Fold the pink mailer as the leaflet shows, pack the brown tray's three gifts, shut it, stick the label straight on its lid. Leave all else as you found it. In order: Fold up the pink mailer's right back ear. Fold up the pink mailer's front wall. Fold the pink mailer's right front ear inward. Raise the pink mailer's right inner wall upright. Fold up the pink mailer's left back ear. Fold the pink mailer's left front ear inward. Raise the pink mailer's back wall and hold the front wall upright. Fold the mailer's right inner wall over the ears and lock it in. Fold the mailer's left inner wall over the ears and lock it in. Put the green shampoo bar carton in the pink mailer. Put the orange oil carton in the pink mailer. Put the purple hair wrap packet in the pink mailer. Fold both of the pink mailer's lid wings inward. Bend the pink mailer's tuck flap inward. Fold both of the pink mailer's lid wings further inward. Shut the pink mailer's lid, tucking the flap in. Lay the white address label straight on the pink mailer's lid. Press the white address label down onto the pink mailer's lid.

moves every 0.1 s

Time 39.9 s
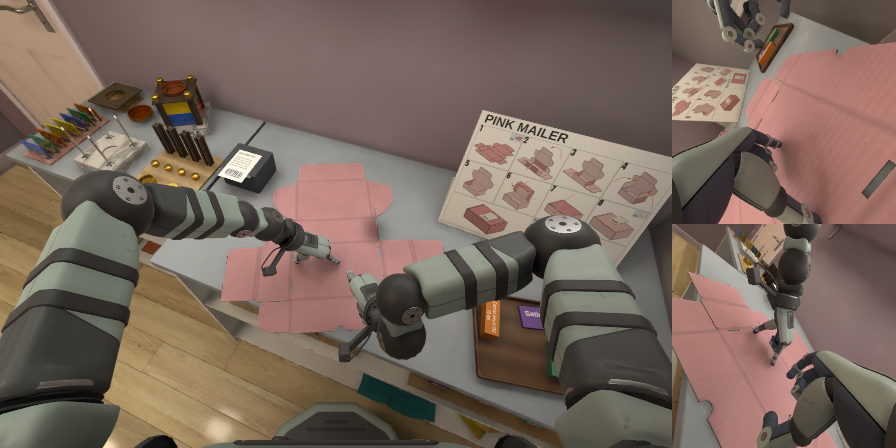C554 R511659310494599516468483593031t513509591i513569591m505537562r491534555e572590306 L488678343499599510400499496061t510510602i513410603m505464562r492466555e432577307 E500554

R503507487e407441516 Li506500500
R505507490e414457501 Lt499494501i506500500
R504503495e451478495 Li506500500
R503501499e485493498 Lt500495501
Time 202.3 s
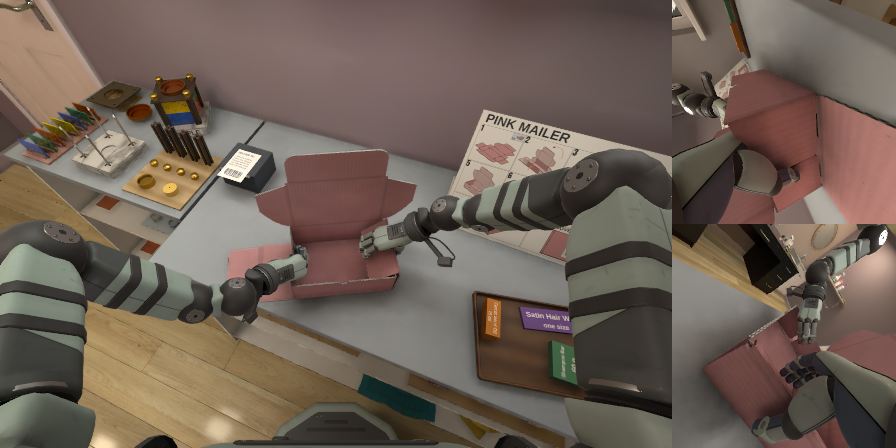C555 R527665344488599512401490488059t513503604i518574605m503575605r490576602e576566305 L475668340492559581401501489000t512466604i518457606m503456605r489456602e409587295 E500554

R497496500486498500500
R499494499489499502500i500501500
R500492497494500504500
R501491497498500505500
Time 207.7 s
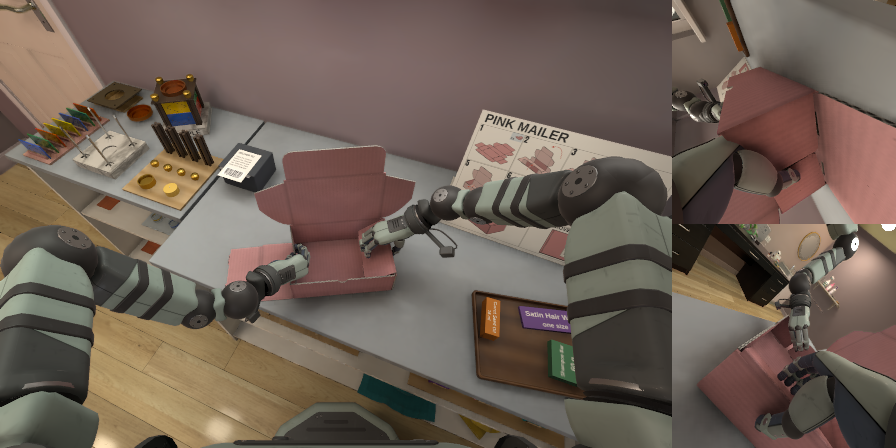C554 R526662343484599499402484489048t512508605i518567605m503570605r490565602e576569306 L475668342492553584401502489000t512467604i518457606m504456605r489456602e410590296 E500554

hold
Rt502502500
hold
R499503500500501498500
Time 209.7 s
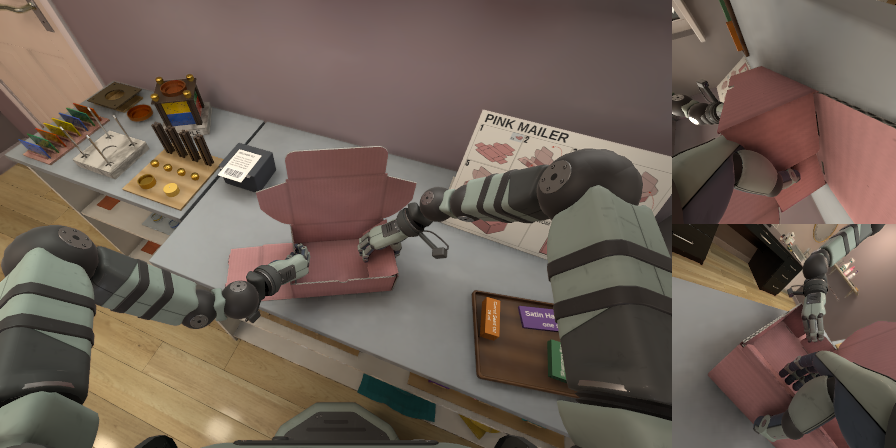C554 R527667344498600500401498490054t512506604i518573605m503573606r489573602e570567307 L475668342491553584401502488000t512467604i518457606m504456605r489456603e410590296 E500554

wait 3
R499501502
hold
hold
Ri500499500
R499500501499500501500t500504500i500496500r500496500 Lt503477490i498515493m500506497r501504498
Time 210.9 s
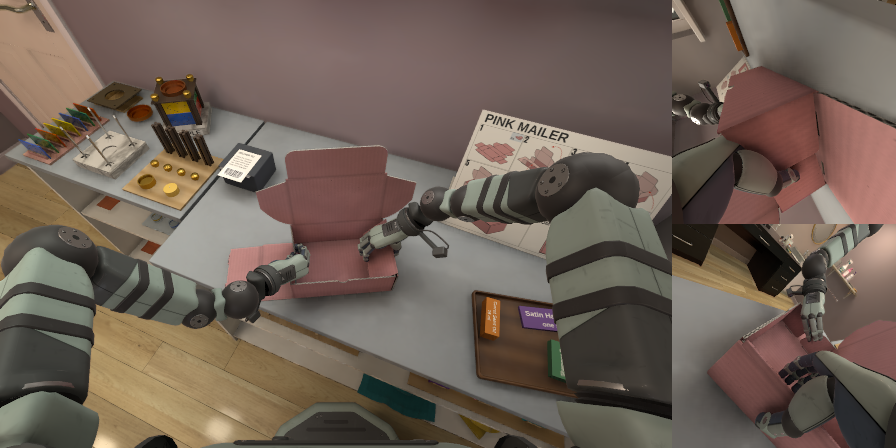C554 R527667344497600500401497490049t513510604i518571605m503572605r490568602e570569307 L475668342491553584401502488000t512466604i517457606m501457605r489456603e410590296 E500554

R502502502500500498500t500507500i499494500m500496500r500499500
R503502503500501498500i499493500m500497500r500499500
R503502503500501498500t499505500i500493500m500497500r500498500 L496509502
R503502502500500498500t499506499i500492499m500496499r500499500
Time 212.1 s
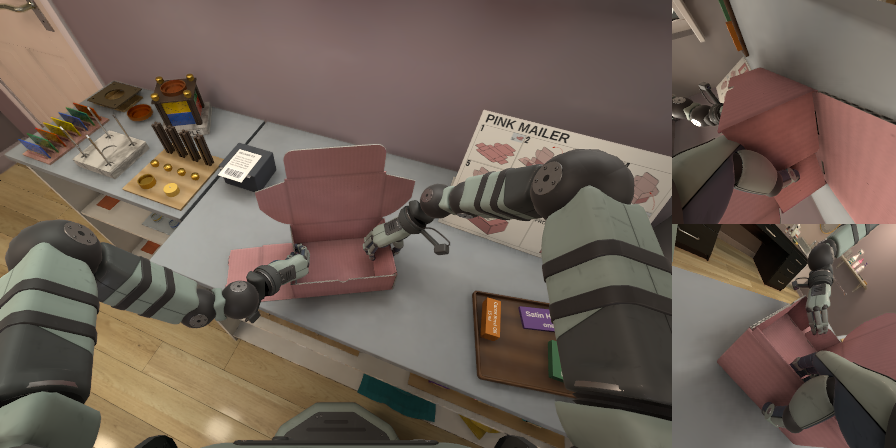C555 R530668346504600501401504490033t513521604i518566606m504567605r490566602e569568307 L476668342491553585401502488000t512466604i517457606m501457605r489457603e412589297 E500554

R500500500500500500500 L500500500500500500500
hold
Rt500502500i500493499m500496500
Rt500503500m500496500r500499500
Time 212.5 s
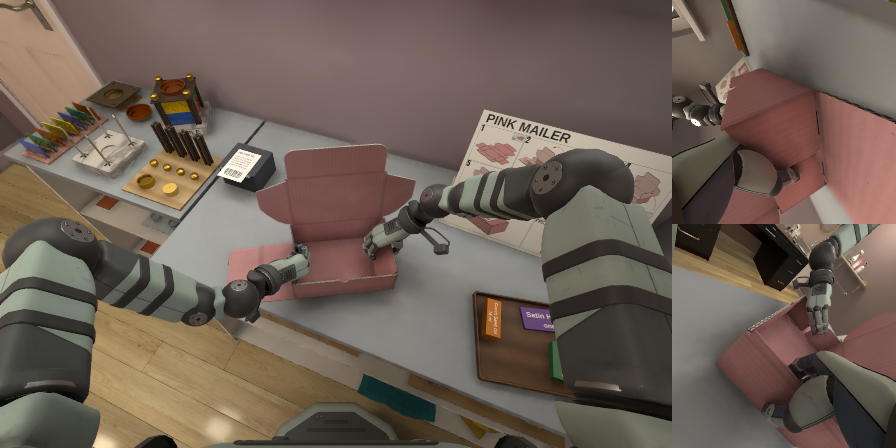C555 R529668345504600500401504490031t513521604i518564606m503565605r490565602e569568306 L476668341491554583401502488000t512466604i517457606m501457605r489457603e412588296 E500554

Ri500493499 L499500499
Rt500505499i499493499m500496499r500499500
Rt500507499i499492499r500499500
R504499498t501508498i499491499m500495499r500498500 L500503499502500500500
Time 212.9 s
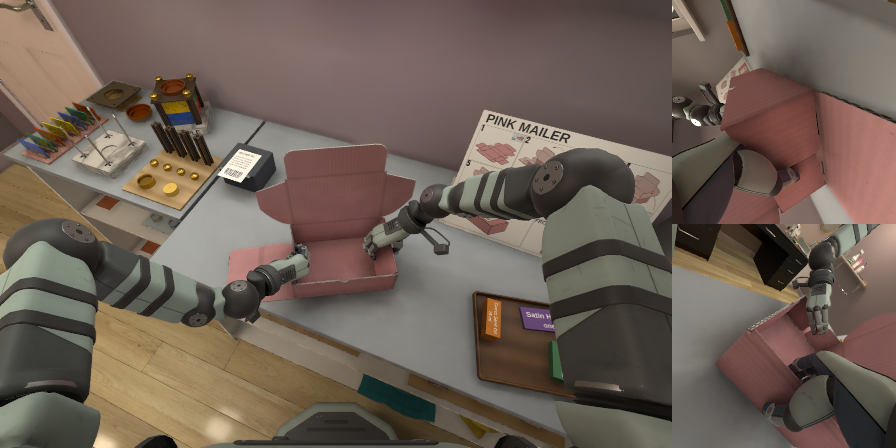C555 R530668345504600501401504490029t513522604i518564606m503564605r490564602e569567306 L476668341491554584401502488000t512466604i517457606m501457605r489457603e412588296 E500554

R507498498500501499500t501509498 L500506498503500500500e507508502
R507499498t501509498i500489498m500494499 L499506498503500500500e509507503
R506500499i500488498m500493499r500498500 L499504498e508505503
R505500500504500501500t500508498i499486497m500492498r500497499 L499503498e507503503
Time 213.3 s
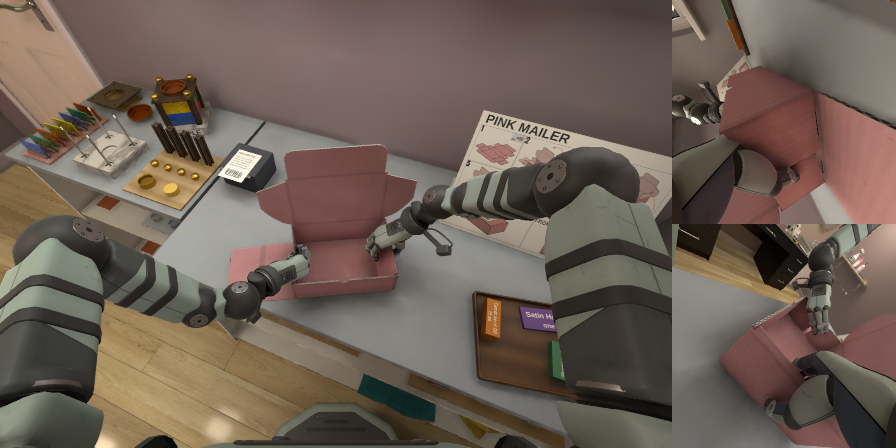C555 R531668345504600501401504490025t514526603i518564606m503564606r490564602e569567307 L476668342491553584401503488000t512466604i517457606m501456605r489456603e414588298 E500554

R504500499509500503500t500509497i499486497m500492498 L499502499e506501503
R504499498513500504500t500509497i499485497m500492498r500497499 Le506505502
R505499498514500505500t501510497m500491498 L500502498
R504499498514501505500t501511497i499484497
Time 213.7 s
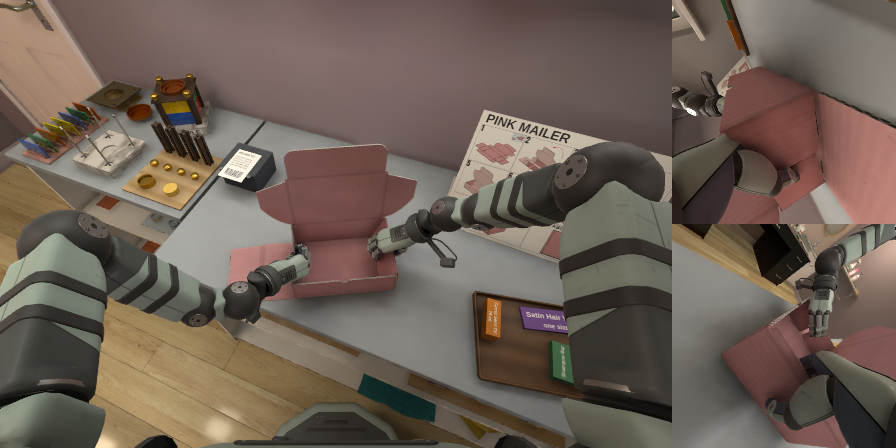C555 R531668344497598518400499490023t513527603i518563606m503563606r490562602e573564305 L476668341491553584401502488000t512466604i517457606m501456605r489456603e416587298 E500554

R504500499514501505500t501512496i499484496r500498500
R504500499514501505500t501514496i499482496m500490497
R504500498514501505500t502515495i499481495r500498500
R504500498514501506500t502515495i499480495m501489497r500497500
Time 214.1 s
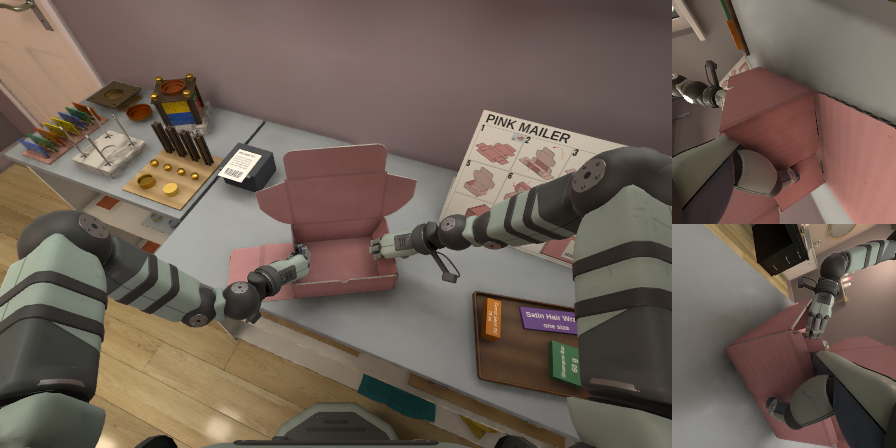C555 R531668344490592537401493490021t512528603i518562606m503561606r490560602e578565304 L476668341491553584401503488000t512466604i517457606m501457605r489456603e416587298 E500554

R504501498514501506500t503516494i499480494m501489496
R503500499510501504500
Rt503517494i498479494r500496499
R502499501t503518493i498479493m500489496
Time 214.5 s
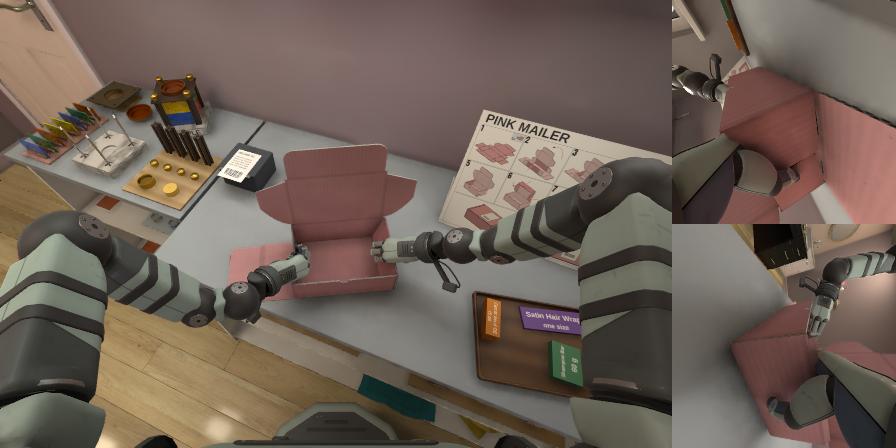C555 R531668344486587547401490490019t512529602i518561606m504561606r489559602e581567303 L476668341491553584401503488000t512466604i517457606m501457605r489456603e415587298 E500554

hold
Rt504521491i499477492m500487495r500496499
hold
Rt505522490i499476492
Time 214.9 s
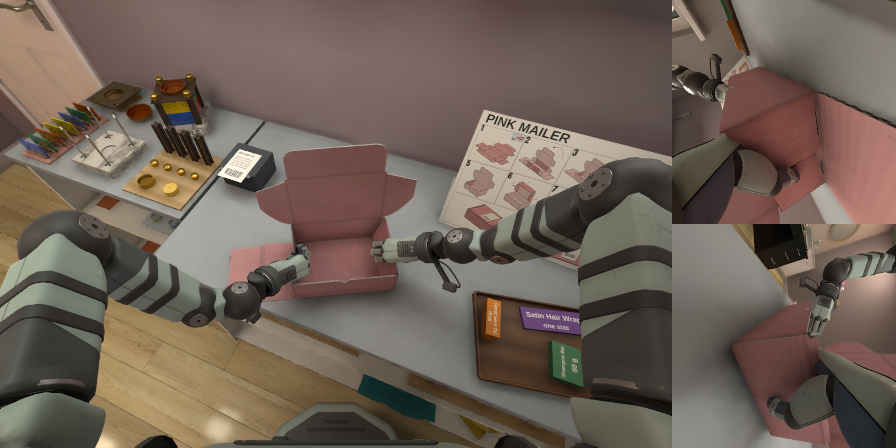C555 R532668344486587547401490490018t512529602i518561606m504560606r489559602e581568303 L476668341491553584401503488000t512466604i517457606m501457605r489456603e416587298 E500554

hold
hold
R501499500503501496500
R500500500505500491500
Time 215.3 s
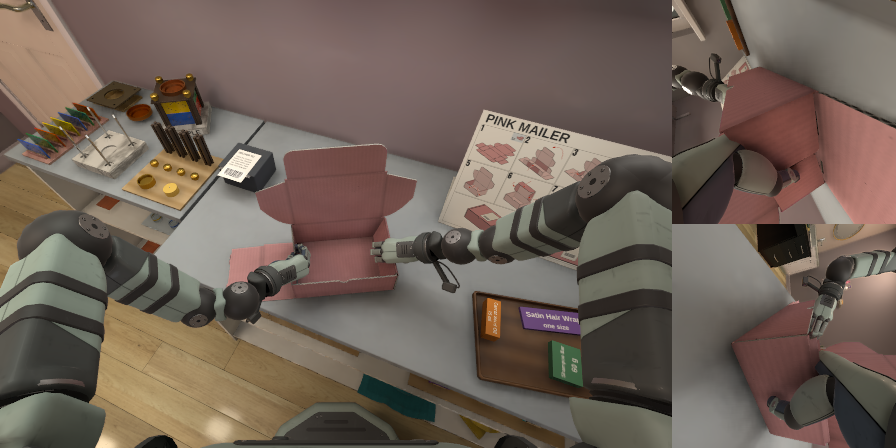C555 R531668344490587549401494490018t513530602i518560606m504560606r489558602e580567303 L476668341491553584401502488000t512466604i517457606m501457605r489456603e415587298 E500554

R499501499506500487500m500487495r501495499
R500501499506500485500
R500501499506500484500
R500501499506500485500
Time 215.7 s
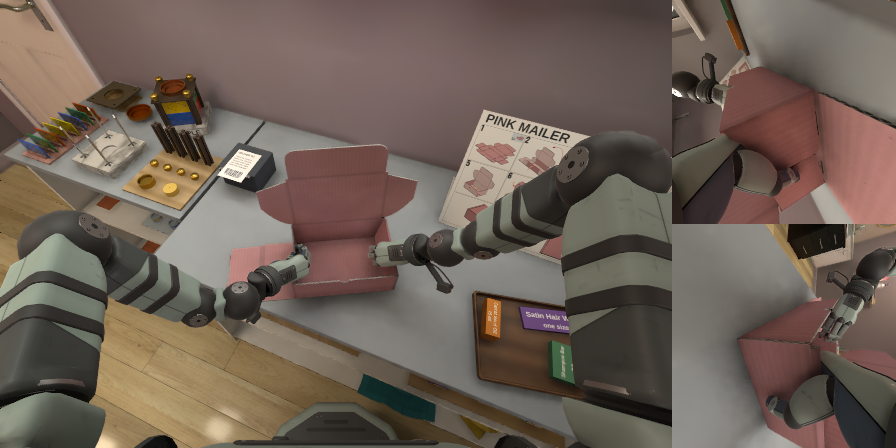C555 R531669344508583556402516490016t514529603i518558605m503556605r490554601e571561305 L476668341491553584401502488000t512466604i517457606m501456605r489456603e416587299 E500554

Rt503523490m500491496r500498500
R502500500501500500500
R502500500497501508500
R502499501495502513500r500498500
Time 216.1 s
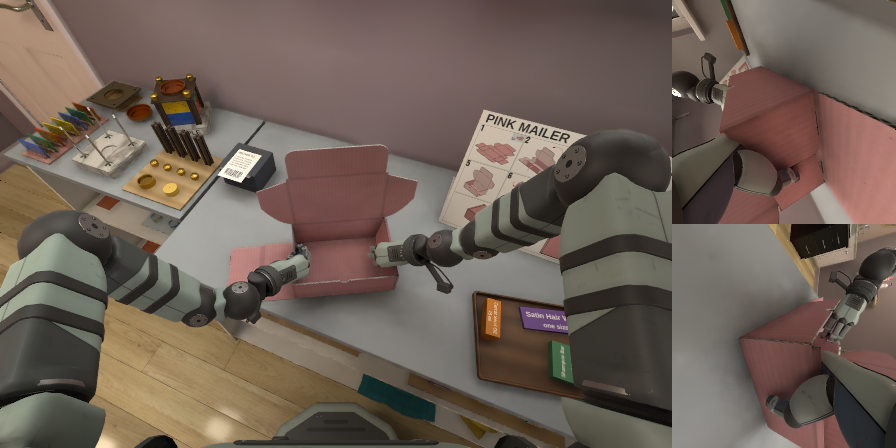C555 R532669344505584554401512490014t514530603i518558605m503556605r490553601e571560305 L476668341491553584401502488000t512466604i517457606m501456605r489456603e416587299 E500554

R502498501494501515500
R503497501495501515500t503524489i499478493m501490497r500497499
R502497500497501511500
R502498500498501506500
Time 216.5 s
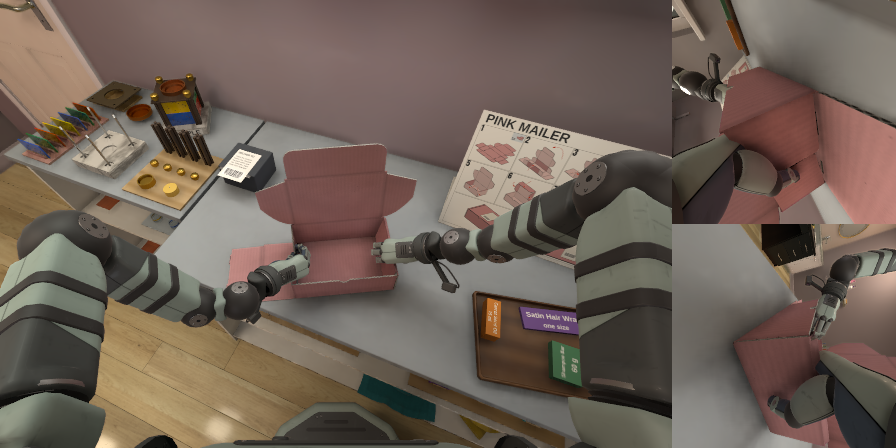C555 R532668344491587549401495490013t512531602i519556606m503556606r490555602e579566304 L476668341491553584401502488000t512466604i517457606m501457605r489456603e415587298 E500554

hold
hold
R500499500501500501500t505522490m500489495r500494498
R501502500503500502500
R501505499505500502500
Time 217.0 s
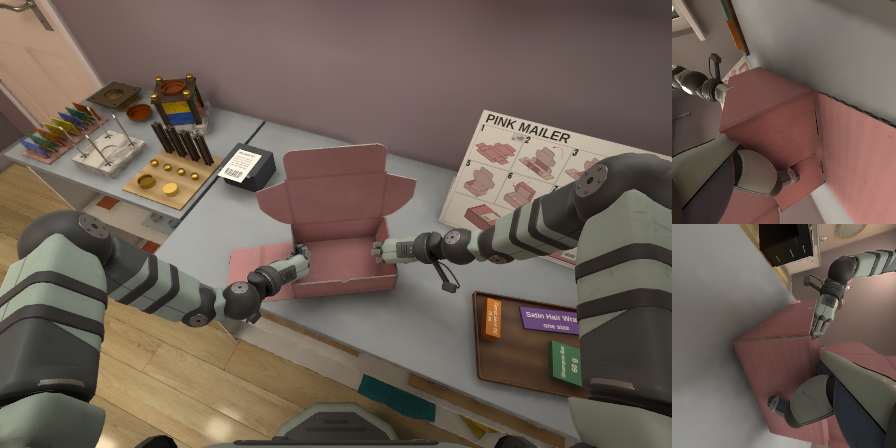C555 R532669344489586549401493490013t512531602i519556606m503556606r490555602e580567304 L476668341491553584401503488000t512466604i517457606m501457605r489456603e416587298 E500554

R501507499506501501500
R500507499507501501500
R500508499507500501500
R501511499507500501500
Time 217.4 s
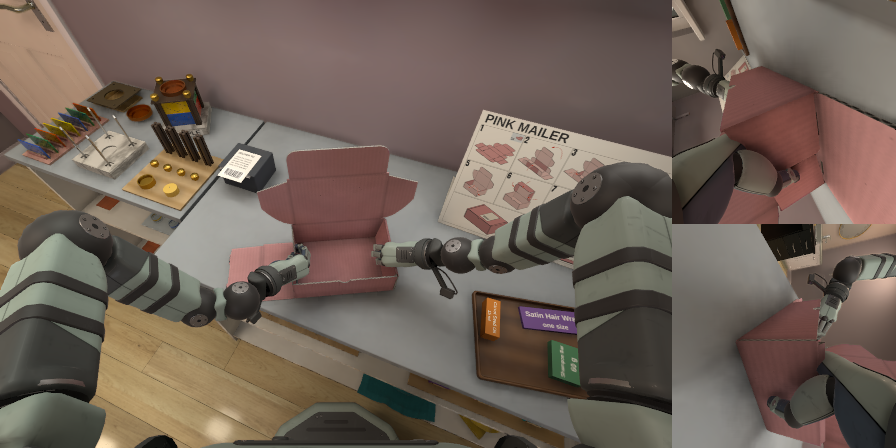C555 R531670345488582556401493490013t512530603i520555606m503555605r490554602e580570304 L476668342491553584401502488000t512466604i517457606m501456605r489456603e416587299 E500554

R502514498507500500500t504526487m501491496r500496499
R502516498508499500500 L499503500502501500500
R502517498510499501500
R503517498511499501500
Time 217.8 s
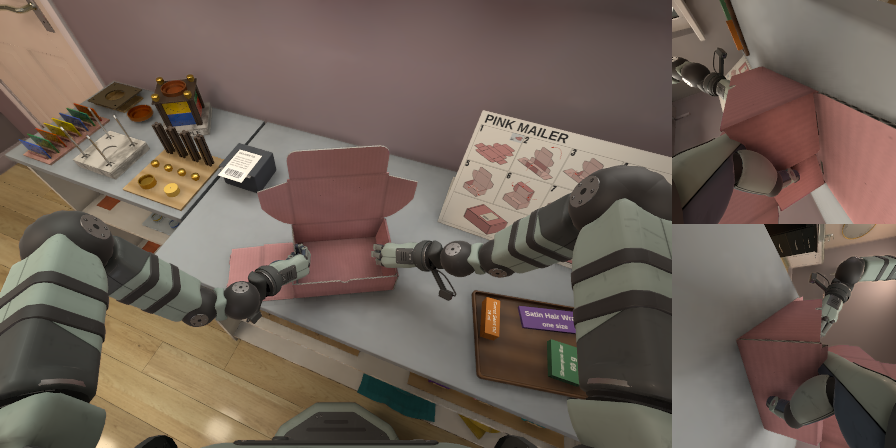C554 R531670346489579560401493491012t513530603i520554606m504554605r489553602e581571305 L476668342491553584401502488000t512466604i517457606m501456605r489456603e416587300 E500554

R503517498
R502517498
R502517498
hold
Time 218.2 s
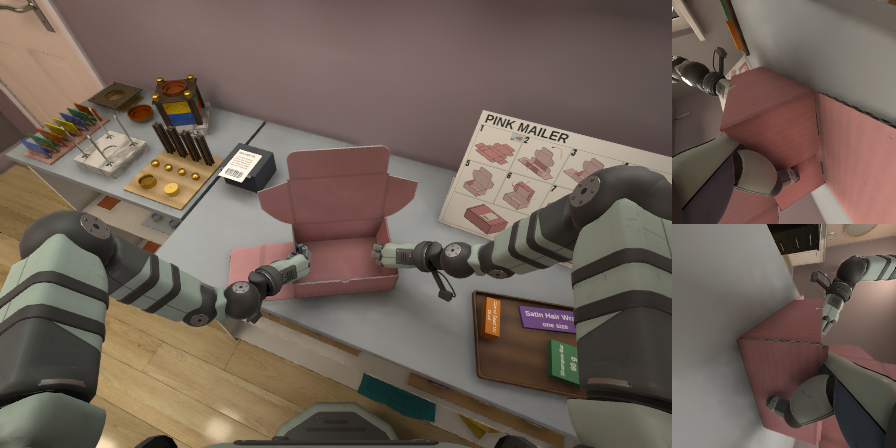C554 R532670346490579561401494491011t513530603i520554606m504554605r489553602e581571305 L476668342491553584401502488000t512466604i517457606m501456605r489456603e416587300 E500554

hold
R501512498508497496500
R501507498506497491500
R500503499505496491500
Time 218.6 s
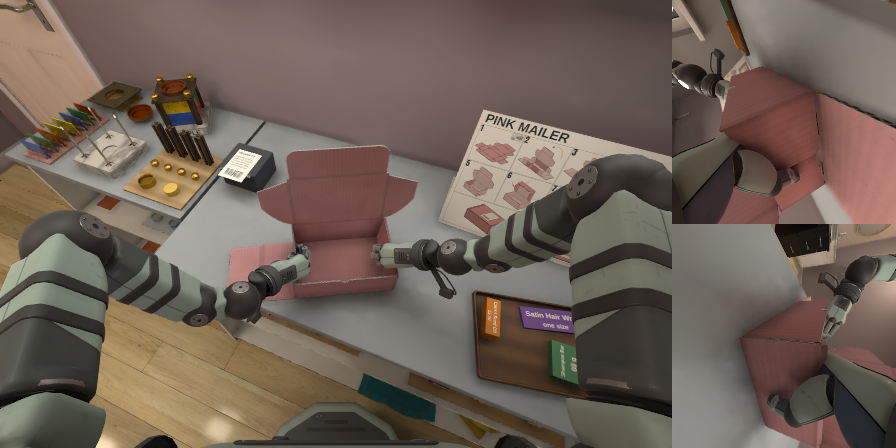C555 R532670345496580560401503489010t513532602i520555606m504554605r489553602e578567305 L476668342491553584401502488000t512466604i517457606m501457605r489456603e416587299 E500554

R500498499503497495500
R501496499499499503500
R501496500496500511500t502523488r500497499
R502498501497500511500
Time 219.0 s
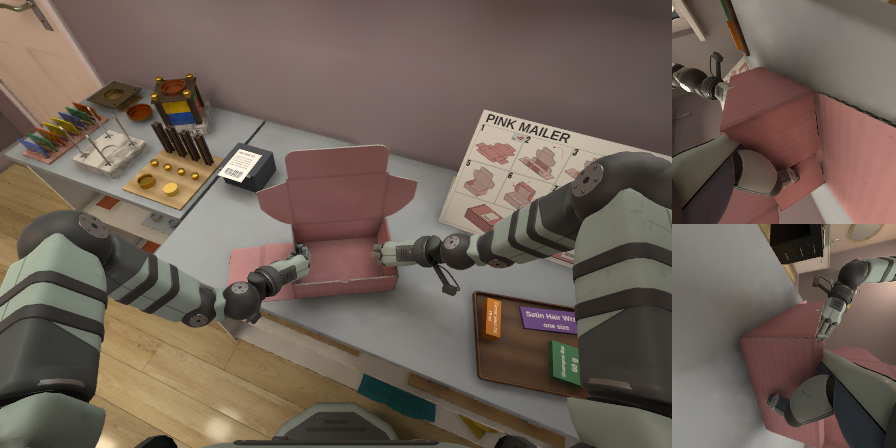C555 R532669344490583554401496488010t513532602i519555606m504554605r489553602e579566304 L476668341491553584401502488000t512466604i517457606m501457605r489456603e416587299 E500554

R502498500498500507500
R501498500
hold
hold
hold
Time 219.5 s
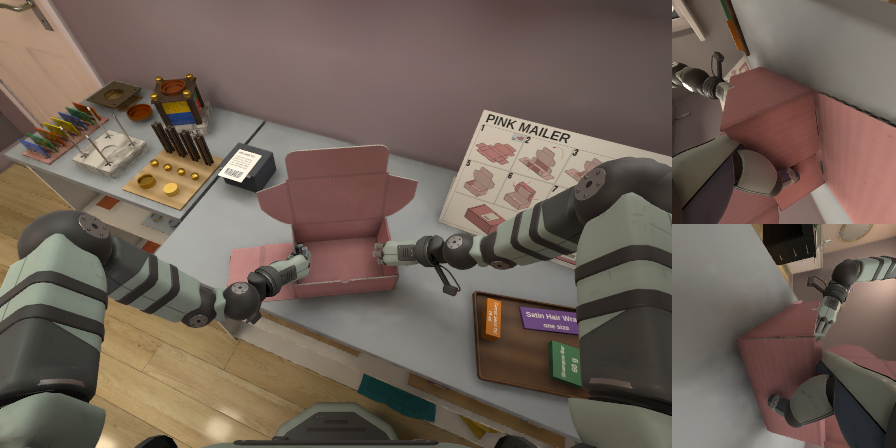C555 R532669344489584554401494488010t513532602i519554606m504554605r489554602e580568304 L476668341491553584401502488000t512466604i517457606m501457605r489456603e416587299 E500554

R501501500503499503500
R501504499505499503500
R501506499507499502500
R501508499507499502500 Lt507468482i499520490m503508496r501506497
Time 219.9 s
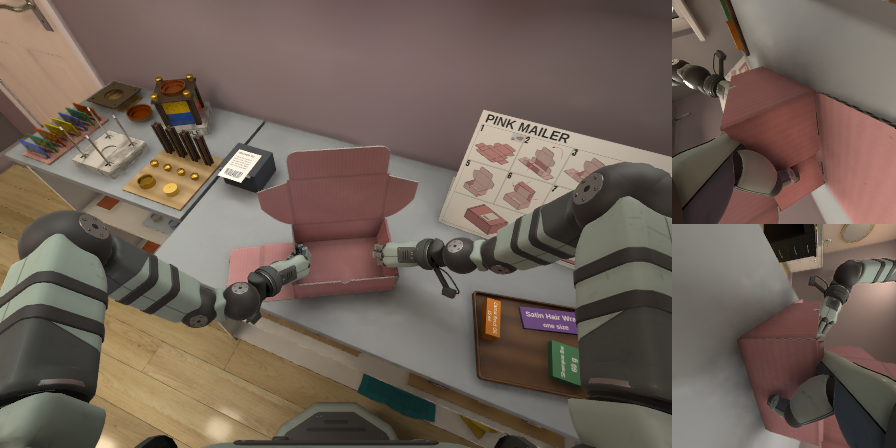C555 R532669345488581558401493488010t513531602i520554606m504554605r489553602e581570304 L476668342491553585401502488000t512466604i517457606m501456605r489456603e416587299 E500554

R502512498507499502500
R502515498508499502500
R503516498510498501500
R503517498511498501500i497484493r501497499
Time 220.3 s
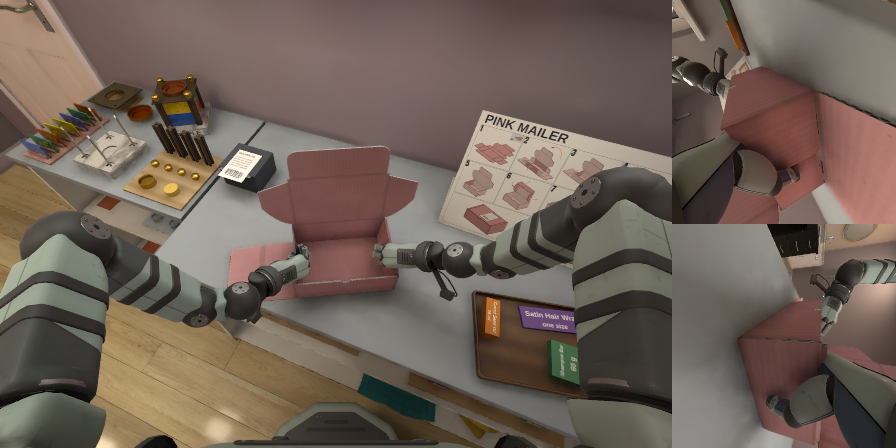C554 R532669346488578562401493489010t514530603i519552605m504553604r489552601e581571305 L476668342491552585401502488000t512466604i517457606m504456605r489456603e416587300 E500554

R503517497512498502500
R503517497513497502500
Rt502526487
R503517497
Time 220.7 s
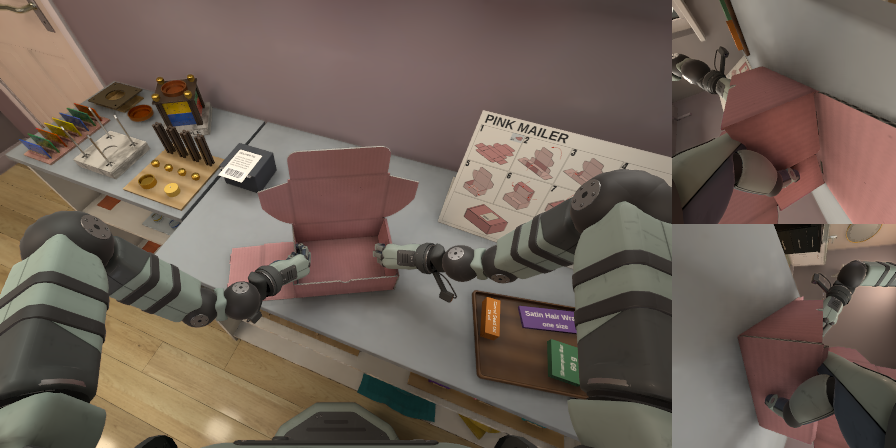C554 R532669346488575565401493489008t516530603i517550604m504551604r490551601e582572305 L476668343491552585401503488000t512466604i517457606m504456605r489456603e416587300 E500554

hold
R503517497
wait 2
R502514497508497498500
R502510498506497494500 Lt507468482m500509495
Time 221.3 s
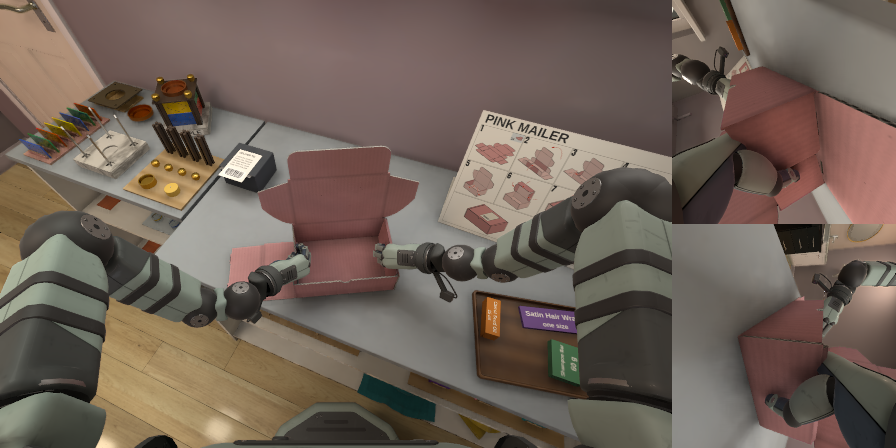C554 R532669346490576565401496489007t516531603i517550604m504551604r490551601e581571305 L476668342491552585401503488000t512466604i517457606m504456605r489456603e416587300 E500554

R500505498504497491500
R499500498502497491500t501526487i500483493m500493498
R499497498500498497500
R499496499499500504500i501481492m500492497r500498500
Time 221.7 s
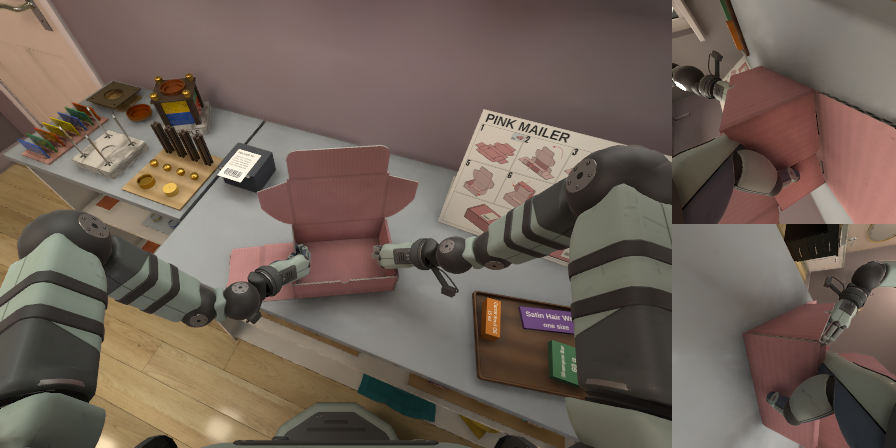C555 R532669344497579561401506486006t516533602i516552605m504551604r490551601e576564304 L476668341491553584401502488000t512466604i517457606m502456605r489456603e415587299 E500554

R500496500496501509500
R501497501495500511500
R501499500496500509500
hold
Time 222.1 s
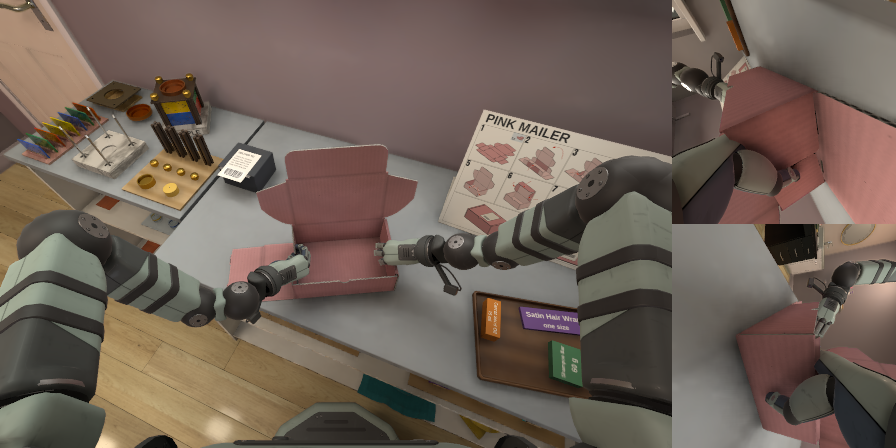C555 R532668345487582555401493487005t517532603i524549605m504551604r490551601e580568303 L476668341491553584401502488000t513466604i517457606m502456605r489456603e415587298 E500554

R500499499
Rt501526486i493483492r500497499
hold
hold
R500501499501499501500i493482491
